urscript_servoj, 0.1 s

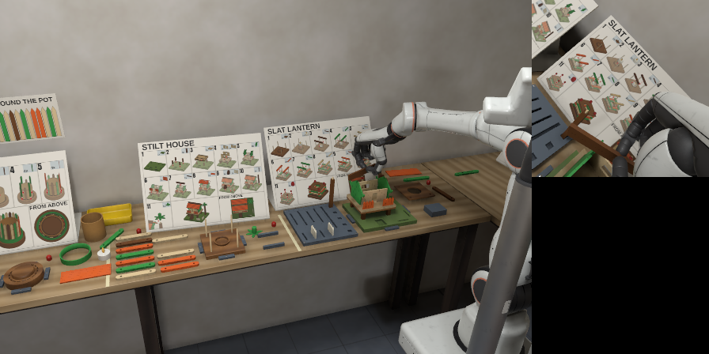R joints -3 -3 108 2 38 -33, 641 70 164, 12 -4 -99, 95 29 10, 0, tips 24 54 154, 26 76 156, 9 64 89, -14 60 79, -31 59 72. Torso joints 312. Base. Camera -592 793 871, 85 -25 -46, -29 -96 -1
servoj([-0.0477, -0.0485, 1.8769, 0.0378, 0.6676, -0.5770])
rq_move(255)
set_thumb([0.024, 0.054, 0.154])
set_index([0.026, 0.076, 0.156])
set_middle([0.009, 0.064, 0.089])
set_ring([-0.014, 0.060, 0.079])
set_little([-0.031, 0.059, 0.072])
set_torso([0.312])
set_base([0.000, 0.000, 0.0000])

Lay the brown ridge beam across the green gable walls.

servoj([-0.0749, -0.0703, 1.9066, -0.2264, 0.6372, -0.2108])
set_thumb([0.025, 0.061, 0.151])
set_index([0.028, 0.068, 0.152])
set_ring([-0.014, 0.061, 0.079])
set_base([0.000, 0.000, -0.0002])
